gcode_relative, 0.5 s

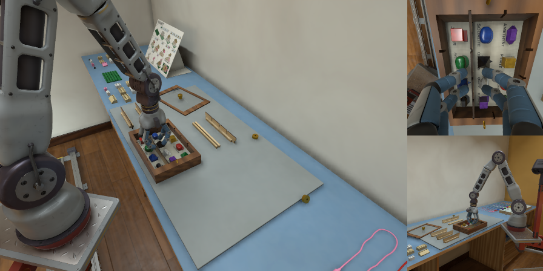R 665 -151 834, 2 0 -100, 69 -72 1, 25, tips 18 -21 146, 18 20 146, -18 20 146, -18 -20 146. Base. Camera 53 -458 1402, 76 15 -63, 19 -98 0

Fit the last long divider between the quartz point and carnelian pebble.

G91 G1 X63.7 Y-71.6 Z15.9 A0.2 B0.4 C-0.5 S34.3
M100 (index) 0.0 1.3 0.0
